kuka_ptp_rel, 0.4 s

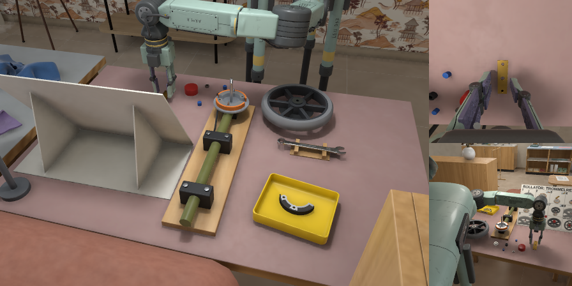R joints 20 104 88 93 76 92 86, 431 -493 839, 0 1 -100, -32 -95 -1, 36. Torso joints 564. Base. Camera 1403 -389 1459, -75 4 -66, 7 100 -3

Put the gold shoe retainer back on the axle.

PTP_REL {A1 0.65, A2 -0.25, A3 0.33, A4 -0.62, A5 0.28, A6 -0.16, A7 0.03}
